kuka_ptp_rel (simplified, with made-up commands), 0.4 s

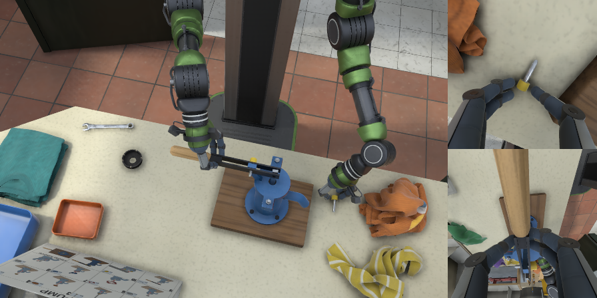R joints -16 5 107 1 -67 -153, 552 -39 266, 4 32 -94, -100 6 -3, 16, tips 0 -17 145, 12 16 146, -12 16 146. L joints 24 7 64 43 -73 76, 488 321 18, 6 0 -100, 42 -91 2, 26, tips 0 23 145, 12 -20 147, -12 -20 146. Torso joints 831. Camera 1038 64 1277, -45 -8 -89, -18 98 1

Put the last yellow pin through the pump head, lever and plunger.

R: PTP_REL {A1 0.00, A2 0.07, A3 -0.10, A4 0.00, A5 0.01, A6 0.00}
R: GRIP(0.6)
L: PTP_REL {A1 0.00, A2 0.15, A3 -0.24, A4 0.01, A5 0.05, A6 -0.05}
L: GRIP(8.3)
L: SET_thumb({thumb_x 0.0, thumb_y -10.8, thumb_z 0.1})
L: SET_index({index_x 0.0, index_y 4.8, index_z -0.1})
L: SET_middle({middle_x 0.0, middle_y 10.1, middle_z 0.0})
